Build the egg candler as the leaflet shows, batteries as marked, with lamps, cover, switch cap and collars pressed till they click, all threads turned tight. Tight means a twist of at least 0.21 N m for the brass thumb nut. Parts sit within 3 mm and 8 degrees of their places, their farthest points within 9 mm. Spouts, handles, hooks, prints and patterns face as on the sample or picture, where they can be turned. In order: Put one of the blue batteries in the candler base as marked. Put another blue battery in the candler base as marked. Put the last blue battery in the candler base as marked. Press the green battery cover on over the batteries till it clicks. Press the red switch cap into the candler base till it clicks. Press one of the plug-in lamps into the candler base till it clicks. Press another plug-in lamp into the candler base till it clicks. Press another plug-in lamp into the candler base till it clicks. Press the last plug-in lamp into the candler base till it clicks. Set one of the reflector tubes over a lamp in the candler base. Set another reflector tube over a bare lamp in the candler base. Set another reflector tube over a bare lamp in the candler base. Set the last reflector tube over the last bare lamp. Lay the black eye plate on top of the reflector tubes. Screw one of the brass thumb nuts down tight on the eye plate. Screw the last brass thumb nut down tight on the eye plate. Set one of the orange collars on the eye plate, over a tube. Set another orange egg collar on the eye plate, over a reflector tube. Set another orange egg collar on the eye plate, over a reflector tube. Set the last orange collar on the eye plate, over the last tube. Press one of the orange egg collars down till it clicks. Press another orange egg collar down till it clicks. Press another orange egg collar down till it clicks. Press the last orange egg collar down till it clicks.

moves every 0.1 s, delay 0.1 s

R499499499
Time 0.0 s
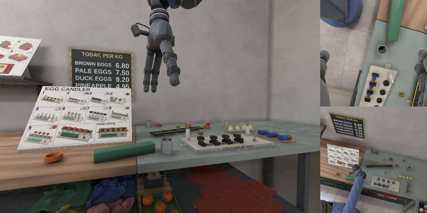C502 R497484342500600500460500592152t500408677i515590678m485590678e533439227 E567502

R499498499
R499496500e500497500
R499493500e500493500
R499489499e500489500
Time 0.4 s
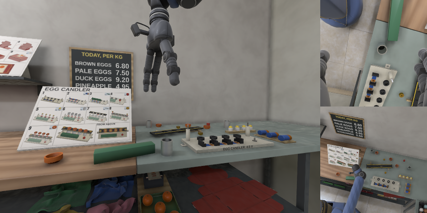C502 R497484342500600500460500592152t500408677i515590678m485590678e533439227 E567502

R499486499e500486500
R500483499e500483500
R499480500e500480501
R499477500e501479501
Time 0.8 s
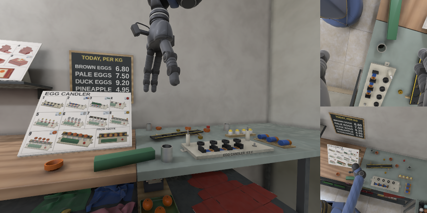C502 R497484342500600500460500592152t500408677i515590678m485590678e533440227 E567502

R499474499e503479501
R499472499e504479501
R499474499e503479501
R499478499e501479501
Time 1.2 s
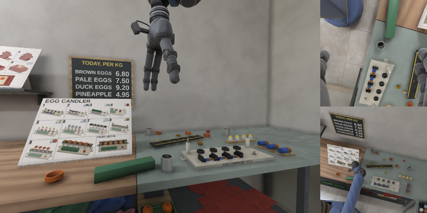C502 R497482342500600500460500592152t500408677i515590678m485590678e534441228 E567502

R499479499e499479500
R499478500e499479500
R499478500e500479501
R499478499e501479501
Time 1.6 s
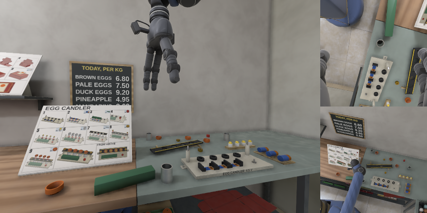C502 R497483342500600500460500592152t500408677i515590678m485590678e534441228 E567502

R499477499e501479500
R499477499e500479500
R499479499e500479500
R499478499e500479501
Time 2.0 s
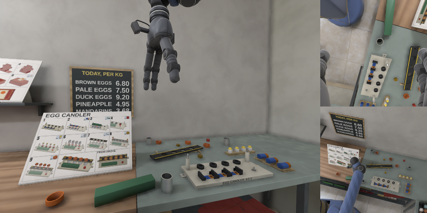C502 R497482342500600500460500592152t500408677i515590678m485590678e534440228 E567502

R499478499e500479500
R499479500e500479500
R499479500e500479500
R499479499e500479501
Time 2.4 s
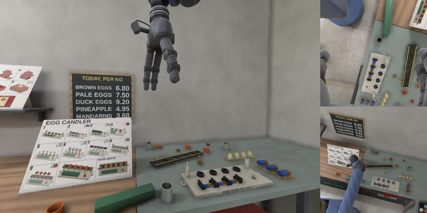C502 R497483342500600500460500592152t500408677i515590678m485590678e534441228 E567502

R499477499e501479501
R499477499e500479500
R499478499e500479500
R499479499e500479500
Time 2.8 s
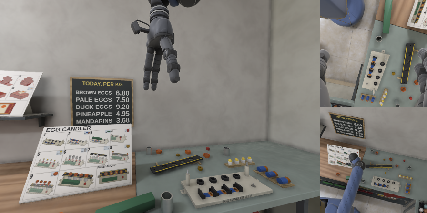C502 R497482342500600500460500592152t500408677i515590678m485590678e534440228 E567502

R499479499e500479500
R499478499e501479501
R499478499e500479501
R499478500e500479501
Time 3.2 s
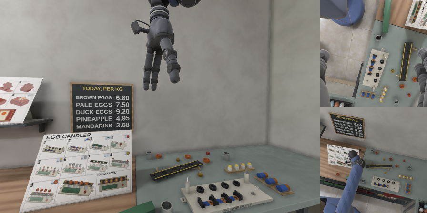C502 R497483342500600500460500592152t500408677i515590678m485590678e534440228 E567502

R498479500e499479500
R498478499e500479500
R499477499e501479500
R499477499e501479501
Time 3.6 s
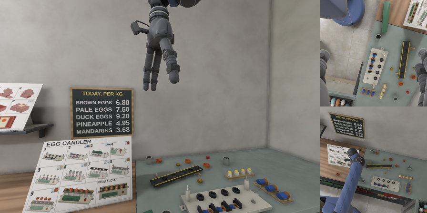C502 R497483342500600500460500592152t500408677i515590678m485590678e534441228 E567502

R499478499e500478500
R499478499e500478500
R499477499e501479500
R499479499e500479500
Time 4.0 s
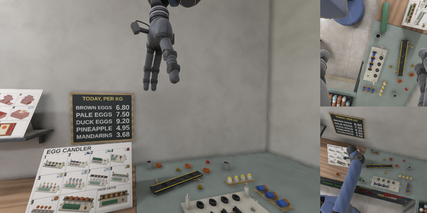C502 R497483342500600500460500592152t500408677i515590678m485590678e534440228 E567502

R499479499e500479501
R499477499e501479501
R499477499e500479500
R499479499e500479500
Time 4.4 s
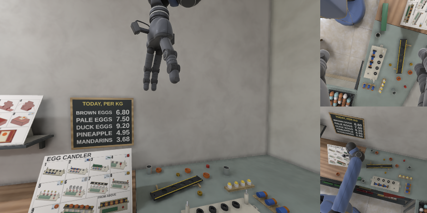C502 R497483342500600500460500592152t500408677i515590678m485590678e534440227 E567502

R498480499e499479500
R499483500e497479500
R499486499e496481499
R499489499e498486499
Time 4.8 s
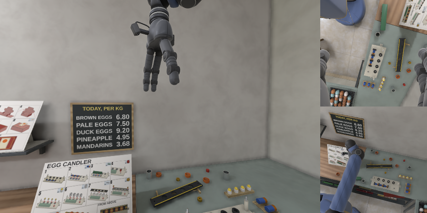C502 R497484342500600500460500592152t500408677i515590678m485590678e533439227 E567502

R499492499e500493500
Re501498501
hold
hold
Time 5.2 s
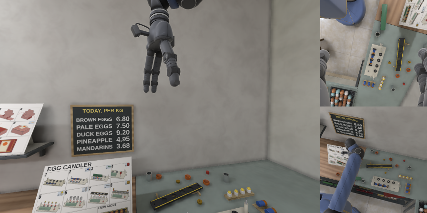C502 R497484342500600500460500592152t500408677i515590678m485590678e532439227 E567502

hold
R498498499
R499495499e501497501
R499491499e501493501
R499487499e500488500
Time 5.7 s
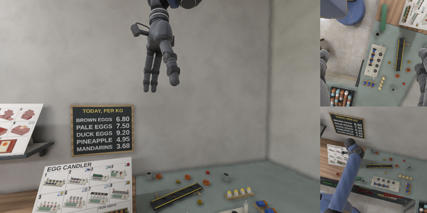C502 R497484342500600500460500592152t500408677i515590678m485590678e533440227 E567502

R499484499e500484500
R499479499e500480501
R499476499e502478501
R498473499e504479502
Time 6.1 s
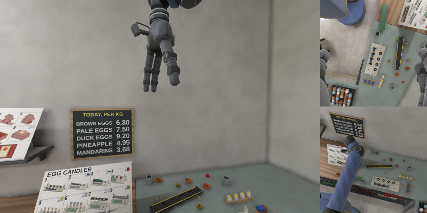C502 R497484342500600500460500592152t500408677i515590678m485590678e533439227 E567502

R499472499e504480502
R499475499e502480501
R498478499e501480501
R498479499e499479500
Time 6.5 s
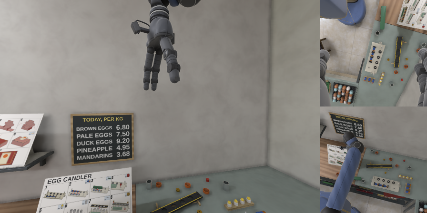C502 R497482342500600500460500592152t500408677i515590678m485590678e534440228 E567502

R498479499e500479500
R499478499e501480501
R499478499e501480501
R499479499e500479500
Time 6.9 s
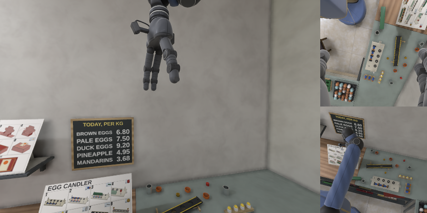C502 R497482342500600500460500592152t500408677i515590678m485590678e534440228 E567502

R498478499e500479501
R498478499e500479501
R499478499e500479500
R499478499e501479500
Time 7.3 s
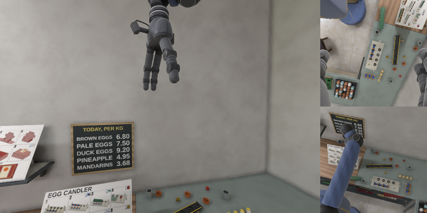C502 R497483342500600500460500592152t500408677i515590678m485590678e534440227 E567502

R499478499e500479501
R499478499e500479501
R499478499e500479500
R498478499e501479500
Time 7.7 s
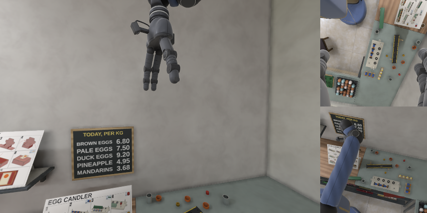C502 R497483342500600500460500592152t500408677i515590678m485590678e534440227 E567502

R498478499e500479501
R499477499e500478501
R499477499e500478500
R499478499e500479500
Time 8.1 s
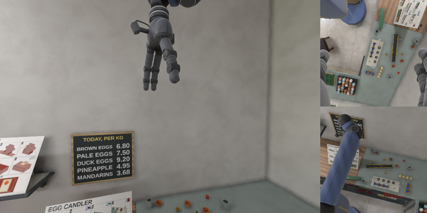C502 R497483342500600500460500592152t500408677i515590678m485590678e534440227 E567502

R498479499e500479501
R498478499e500479501
R499477499e501479501
R499477499e501479500
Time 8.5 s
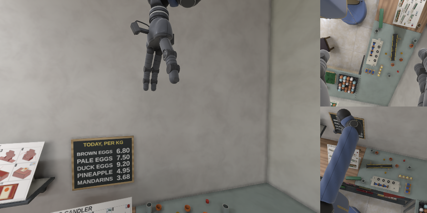C502 R497483342500600500460500592152t500408677i515590678m485590678e534440228 E567502

R499480499e499479500
R498483499e496478499
R498488499e496482499
R498492499e498489500
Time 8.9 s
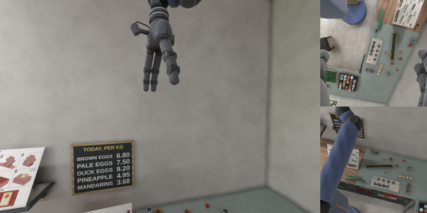C502 R497484342500600500460500592152t500408677i515590678m485590678e532439227 E567502

hold
hold
hold
B500500502
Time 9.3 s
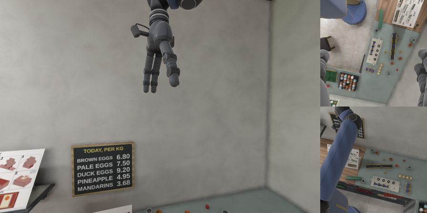C502 R497485342500600500460500592152t500408677i515590678m485590678e532439227 E567502

B501500508
B502500516
B502500524
B502500532
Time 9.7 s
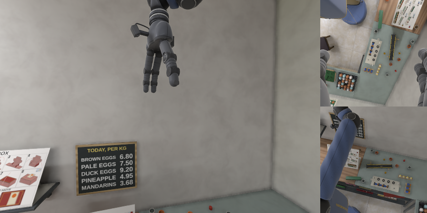C502 R497484342500600500460500592152t500408677i515590678m485590678e532439227 E567502

B503500540
B505500547
B505500554
B505500560
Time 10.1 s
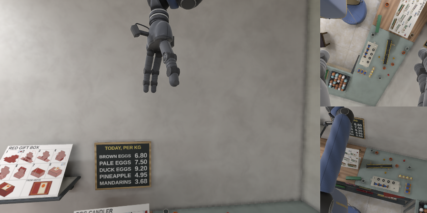C502 R497485342500600500460500592152t500408677i515590678m485590678e532439227 E567502

R499499499 B506500567
B507500572
B507501576
B507501578
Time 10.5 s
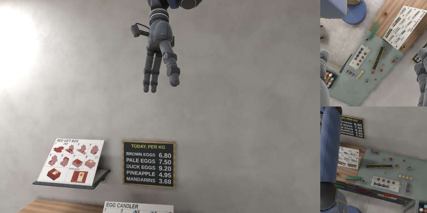C502 R497484342500600500460500592152t500408677i515590678m485590678e532439227 E567502

B507500581
B507500585
B507500584
B508501586
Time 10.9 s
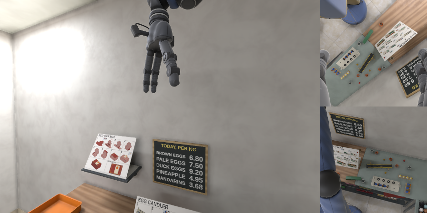C502 R497484342500600500460500592152t500408677i515590678m485590678e532439227 E567502

B508501586
B508500585
B507500583
B507500580
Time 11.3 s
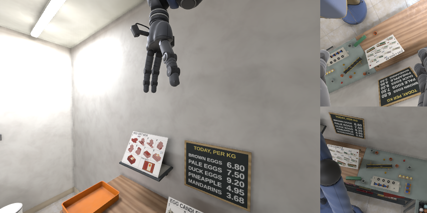C502 R497485342500600500460500592152t500408677i515590678m485590678e532439227 E567502

B507500577
B507500572
B506501566
B505501560
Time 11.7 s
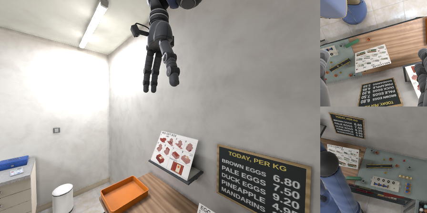C502 R497484342500600500460500592152t500408677i515590678m485590678e532439227 E567502

B505500554
B504500548
B503500541
B503500533
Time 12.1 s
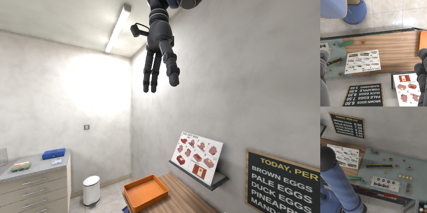C502 R497484342500600500460500592152t500408677i515590678m485590678e532439227 E567502

B503500525
B502500517
B501500509
hold
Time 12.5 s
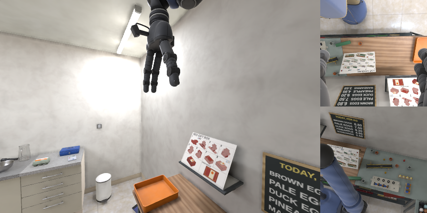C502 R497485342500600500460500592152t500408677i515590678m485590678e532439227 E567502

hold
E498502
E484511
E458528
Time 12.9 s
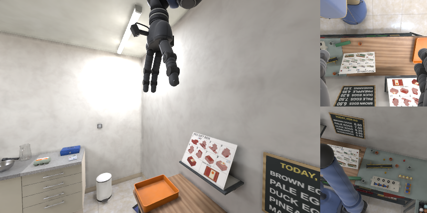C502 R497484342500600500459500591152t500408677i515590678m485590678e532439227 E566502

E425550
E393571
E368589
E350601
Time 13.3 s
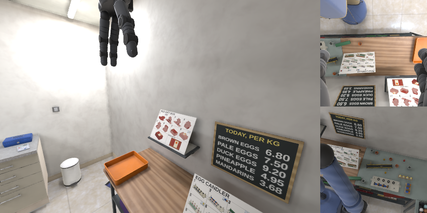C517 R453478332500600500428500569152t500408677i515590678m485590678e530433239 E544517

E340608
E342607
E353599
E375584
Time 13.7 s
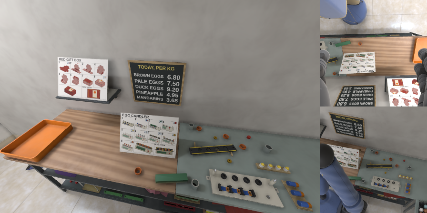C543 R398468284500600500400500510152t500408677i515590678m485590678e515423259 E506543

E403565
E438542
hold
hold
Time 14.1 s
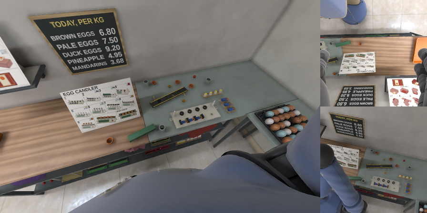C556 R385464251500600500403500476152t500408677i515590678m485590678e505419266 E487556

hold
hold
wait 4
R501500499500502500500
R501500499499505500500
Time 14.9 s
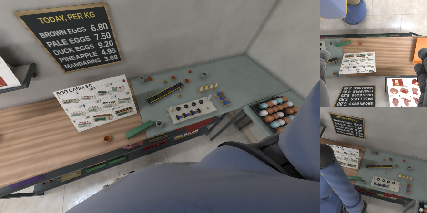C556 R385464250500600500403500475152t500408677i515590678m485590678e504419266 E486556

R502500499498508500500
R503501500497511499500
R503501501497513499500
R503502502496516499500
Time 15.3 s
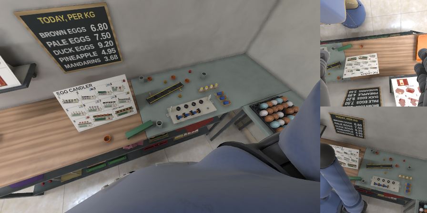C556 R386465250501600497401500488152t500408677i515590678m485590678e506418268 E486556

R503502502496520499500
R504503502495523499500
R504503503495525498500
R504505505494527497500
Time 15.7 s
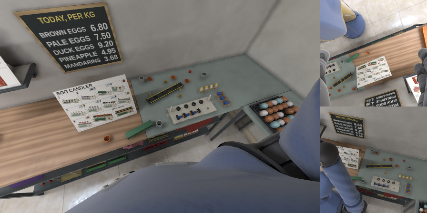C556 R387466251500599490402502518152t500408677i515590678m485590678e510417272 E486556

R503505507494530497500
R503506508494532497500
R503507509494534496500
R504509510494536495500
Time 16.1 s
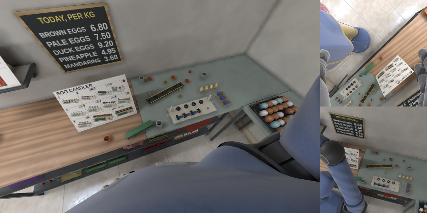C556 R388469255499598481420511559152t500408677i515590678m485590678e516417278 E486556

R505510513494538494500
R505511515494539493500
R505512518494541492500
R506515520494542492500
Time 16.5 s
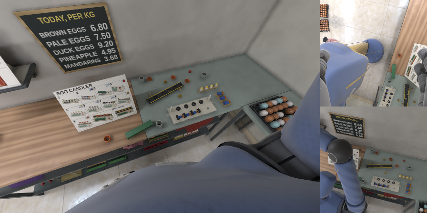C556 R389473261496596473465524590152t500408677i515590678m485590678e522417286 E486556

R507516522495543491500
R509517523495543491500
R510519524496543490500
R513521527496543489500
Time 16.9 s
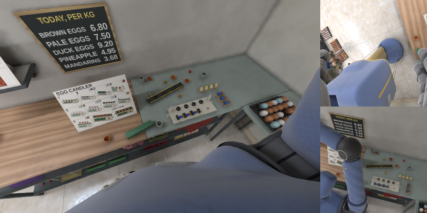C556 R393481271490594468529533590152t500408677i515590678m485590678e531417294 E486556

R514522528496543489500
R516523530497543489500
R519525531498543489500
R522525530498543489500e519504517
